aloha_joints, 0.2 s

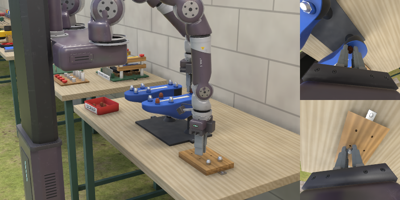R joints 26 52 64 59 -1 4 35, 339 -324 54, 0 0 -100, 86 50 0, 16. L joints -30 52 48 37 0 43 -112, 486 -56 192, 0 0 -100, 62 -78 0, 16. Torso joints 927. Base. Camera -439 -1363 641, 46 84 -30, 87 -49 -1
[-0.521, 0.900, 0.834, 0.647, 0.003, 0.754, -1.951, 0.17, 0.450, 0.911, 1.125, 1.029, -0.020, 0.076, 0.611, 0.17, 0.927, 0.000, 0.000, 0.000]

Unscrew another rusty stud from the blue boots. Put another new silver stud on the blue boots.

[-0.518, 0.901, 0.829, 0.654, 0.007, 0.750, -1.414, 0.00, 0.447, 0.787, 1.147, 1.119, -0.019, 0.091, 0.614, 0.13, 0.927, 0.000, 0.000, 0.000]
